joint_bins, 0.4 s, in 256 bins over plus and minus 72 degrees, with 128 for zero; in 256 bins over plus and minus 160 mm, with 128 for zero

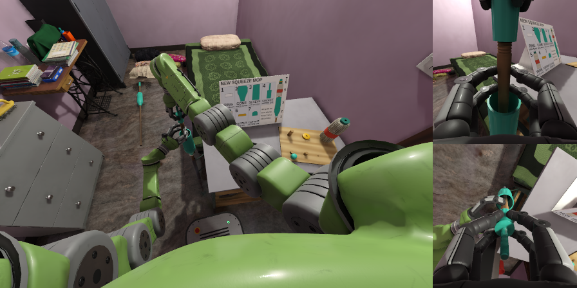R joints -24 53 26 22 135 126 -131, 643 51 1028, 0 -1 -100, 35 -94 0, 3, tips 20 -9 145, 18 10 145, -18 11 145, -18 -12 145. L joints 5 9 1 68 -98 59 150, 639 52 916, 70 -71 -4, -71 -70 0, 15, tips 19 14 145, 18 -18 146, -18 -18 146, -18 14 146. Torso joints 768. Base. Camera 100 -15 1599, 50 -12 -86, -23 -97 0

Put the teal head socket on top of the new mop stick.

128 127 119 143 122 137 211 0 128 128 128 128 128 128 128 128 128 128 128 128 128 128 128 128 128 128 128 1 128 128 128 128 128 128 128 128 128 128 128 128 128 128 128 128
